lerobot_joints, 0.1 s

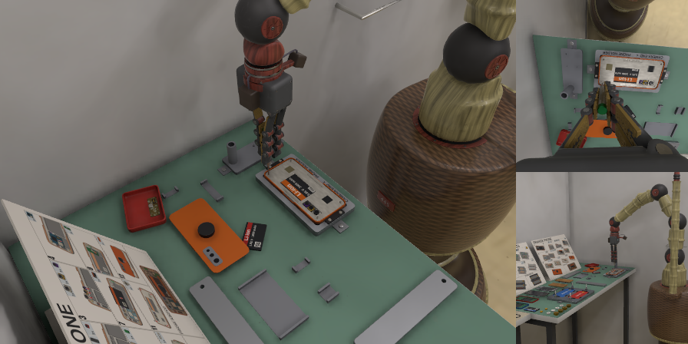R joints 7 -3 28 100 0 54 -21, 512 -59 944, 0 1 -100, -24 97 1, 10. Torso joints 90. Base. Camera 843 512 1567, -33 -61 -72, -86 51 -4
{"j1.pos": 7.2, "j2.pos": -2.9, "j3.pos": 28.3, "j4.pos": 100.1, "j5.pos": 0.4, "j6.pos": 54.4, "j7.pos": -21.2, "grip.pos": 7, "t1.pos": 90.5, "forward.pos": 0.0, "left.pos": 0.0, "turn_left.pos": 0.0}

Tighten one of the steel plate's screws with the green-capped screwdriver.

{"j1.pos": 7.4, "j2.pos": -3.0, "j3.pos": 28.5, "j4.pos": 100.4, "j5.pos": 0.4, "j6.pos": 54.0, "j7.pos": 8.6, "grip.pos": 0, "t1.pos": 90.4, "forward.pos": 0.1, "left.pos": -0.2, "turn_left.pos": 0.0}
